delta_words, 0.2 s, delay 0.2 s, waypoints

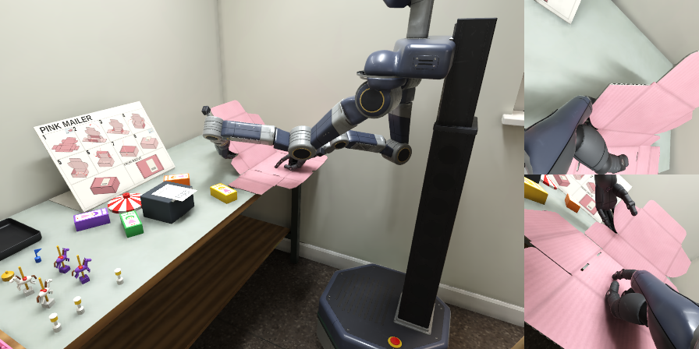R 114 556 1266, -27 96 11, -87 -30 39, 0, tips 32 78 95, 28 116 119, 6 40 64, -10 38 59, -22 37 55. L -108 432 1293, 66 22 72, 61 -71 -35, 63, tips 15 -8 125, 20 -86 126, 4 -87 126, -12 -87 121, -28 -88 109. Base. Camera 1324, -1 41 91, 100 2 0

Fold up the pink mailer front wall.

R right 1 down 10 away 1 tipright 2t500500500i502487505m500500501r500500501l500500501 L right 17 up 7 near 15 tipaway 2 cw 2 tipleft 13 close 1t500501500i501501500m500502500r500501500l499498499 B500499500
